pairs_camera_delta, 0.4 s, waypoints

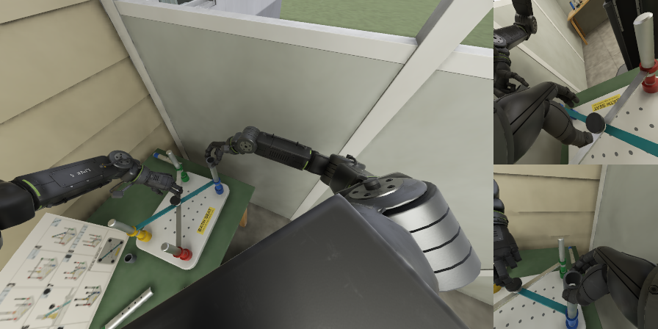R -143 -14 651, -50 75 44, -59 -67 46, 27, tips 13 17 104, 20 55 105, 6 57 105, -8 36 47, -18 35 43. L -296 113 634, 0 57 82, -100 -1 1, 56, tips 13 -5 104, 20 -74 106, 5 -74 105, -9 -34 55, -18 -32 50. Base. Camera 834, 0 -57 -82

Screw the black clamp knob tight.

R: position x=+0 y=+40 z=+58 grip=-14 thumb thumb_x=+1 thumb_y=+14 thumb_z=-3 index index_x=-1 index_y=-7 index_z=-2 middle middle_x=+0 middle_y=-8 middle_z=-3 ring ring_x=+0 ring_y=+0 ring_z=+0 little little_x=+1 little_y=-1 little_z=+1 | L: position x=+0 y=+0 z=+0 grip=+1 thumb thumb_x=+0 thumb_y=+1 thumb_z=+0 index index_x=+0 index_y=+0 index_z=+0 middle middle_x=+0 middle_y=-1 middle_z=+0 ring ring_x=+0 ring_y=+0 ring_z=+0 little little_x=+1 little_y=+0 little_z=+0 | base forward=+0 left=+0 turn_left=+0.0
